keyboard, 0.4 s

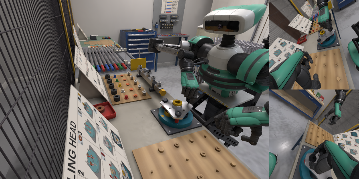R 278 384 602, -1 100 -1, 7 -1 -100, 12, tips 15 29 124, 16 67 125, 7 45 62, -10 43 56, -22 42 51. L 305 336 316, 1 100 0, 75 -1 -66, 24, tips 17 -20 107, 17 -74 108, 7 -43 74, -10 -40 66, -21 -39 59. Base. Camera 480, 1 48 88, 100 -1 0

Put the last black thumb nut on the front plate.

R> f9 x12 L> x1
